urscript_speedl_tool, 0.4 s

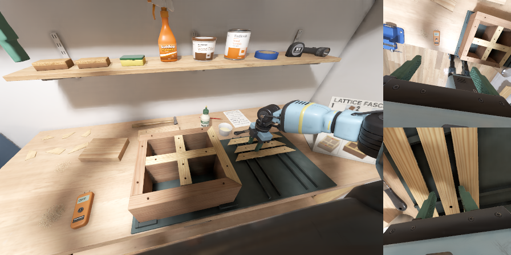R 338 522 470, -1 100 0, 19 0 -98, 51. L -337 39 220, 0 100 0, 98 0 20, 110. Base. Head -12 40. Camera 563, 0 64 77, 100 0 0

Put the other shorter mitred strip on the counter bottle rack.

speedl(in_tool([0.000, 0.008, 0.002, 0.00, 0.00, 0.00]), a=5) # right
rq_move(122) # right
speedl(in_tool([0.000, 0.000, 0.000, 0.00, 0.00, 0.00]), a=5) # left
rq_move(0) # left
set_base([0.000, 0.000, 0.000])
set_head([0.00, 0.00])
